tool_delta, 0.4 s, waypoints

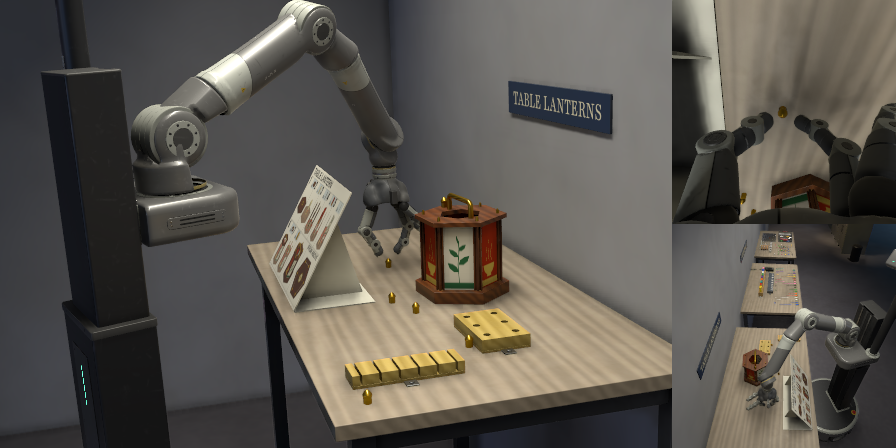R 97 560 2088, 0 100 0, 95 0 31, 28, tips 0 -27 176, 30 123 159, 0 25 179, -30 124 157. Base. Camera 614, -1 23 97, 100 6 0

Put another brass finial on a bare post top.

R498500526500500500501t500500500i500502498m500500500r500500500 B500500500
